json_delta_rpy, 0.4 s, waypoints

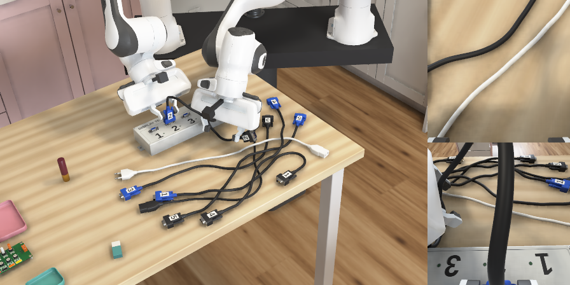R 689 -270 878, 69 47 -55, 56 -83 -1, 30. L 753 -120 848, 38 -23 -90, -51 -86 1, 80. Camera 2045 -56 1852, -78 -5 -63, -2 100 -6

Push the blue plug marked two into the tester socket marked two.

{"right": {"position": {"x": -0.8, "y": -0.5, "z": 0.7}, "rotation": {"roll": 0.0, "pitch": 0.0, "yaw": 0.1}, "grip": 0.00}, "left": {"position": {"x": 3.8, "y": -17.0, "z": 1.0}, "rotation": {"roll": -1.9, "pitch": -3.6, "yaw": -2.8}}}
